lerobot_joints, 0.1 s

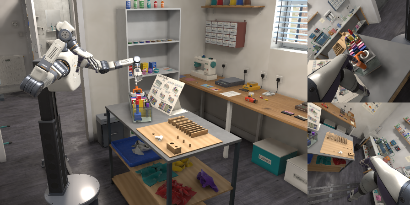R joints 132 96 -75 123 -79 108 -151, 320 -421 525, 0 0 -100, 100 0 0, 96, tips 15 -12 123, 21 106 124, 4 106 125, -13 107 122, -28 104 102. L joints 46 54 -20 53 89 -104 -93, 529 508 197, 0 -1 -100, -15 99 -1, 65, tips 15 6 125, 18 -104 123, 7 -43 74, -10 -40 66, -21 -39 59. Torso joints 832. Base. Camera 721 -1989 869, -1 95 -33, 100 1 -1
{"right_j1.pos": 132.4, "right_j2.pos": 96.1, "right_j3.pos": -74.7, "right_j4.pos": 123.2, "right_j5.pos": -78.8, "right_j6.pos": 107.6, "right_j7.pos": -151.3, "right_grip.pos": 100, "right_thumb_x.pos": 15.0, "right_thumb_y.pos": -12.1, "right_thumb_z.pos": 123.1, "right_index_x.pos": 21.1, "right_index_y.pos": 105.7, "right_index_z.pos": 124.2, "right_middle_x.pos": 4.0, "right_middle_y.pos": 106.3, "right_middle_z.pos": 125.3, "right_ring_x.pos": -12.5, "right_ring_y.pos": 106.7, "right_ring_z.pos": 121.6, "right_little_x.pos": -28.1, "right_little_y.pos": 104.4, "right_little_z.pos": 102.2, "left_j1.pos": 46.4, "left_j2.pos": 54.0, "left_j3.pos": -19.6, "left_j4.pos": 53.1, "left_j5.pos": 89.3, "left_j6.pos": -103.6, "left_j7.pos": -93.0, "left_grip.pos": 67, "left_thumb_x.pos": 15.0, "left_thumb_y.pos": 6.3, "left_thumb_z.pos": 124.6, "left_index_x.pos": 18.0, "left_index_y.pos": -103.8, "left_index_z.pos": 123.4, "left_middle_x.pos": 6.6, "left_middle_y.pos": -43.2, "left_middle_z.pos": 73.7, "left_ring_x.pos": -10.0, "left_ring_y.pos": -40.0, "left_ring_z.pos": 66.2, "left_little_x.pos": -21.0, "left_little_y.pos": -38.7, "left_little_z.pos": 59.5, "t1.pos": 832.1, "forward.pos": 0.0, "left.pos": 0.0, "turn_left.pos": 0.0}

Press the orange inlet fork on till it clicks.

{"right_j1.pos": 132.4, "right_j2.pos": 96.1, "right_j3.pos": -74.8, "right_j4.pos": 123.2, "right_j5.pos": -78.9, "right_j6.pos": 107.4, "right_j7.pos": -151.2, "right_grip.pos": 100, "right_thumb_x.pos": 14.9, "right_thumb_y.pos": -12.0, "right_thumb_z.pos": 123.1, "right_index_x.pos": 21.1, "right_index_y.pos": 105.6, "right_index_z.pos": 124.2, "right_middle_x.pos": 3.9, "right_middle_y.pos": 106.3, "right_middle_z.pos": 125.3, "right_ring_x.pos": -12.6, "right_ring_y.pos": 106.7, "right_ring_z.pos": 121.6, "right_little_x.pos": -28.1, "right_little_y.pos": 104.3, "right_little_z.pos": 102.2, "left_j1.pos": 46.7, "left_j2.pos": 54.0, "left_j3.pos": -20.0, "left_j4.pos": 53.2, "left_j5.pos": 88.7, "left_j6.pos": -103.6, "left_j7.pos": -93.0, "left_grip.pos": 66, "left_thumb_x.pos": 15.0, "left_thumb_y.pos": 6.2, "left_thumb_z.pos": 124.6, "left_index_x.pos": 15.3, "left_index_y.pos": -100.3, "left_index_z.pos": 125.4, "left_middle_x.pos": 6.6, "left_middle_y.pos": -43.2, "left_middle_z.pos": 73.8, "left_ring_x.pos": -10.0, "left_ring_y.pos": -40.1, "left_ring_z.pos": 66.2, "left_little_x.pos": -20.6, "left_little_y.pos": -38.6, "left_little_z.pos": 59.4, "t1.pos": 832.5, "forward.pos": -0.1, "left.pos": 0.1, "turn_left.pos": 0.0}
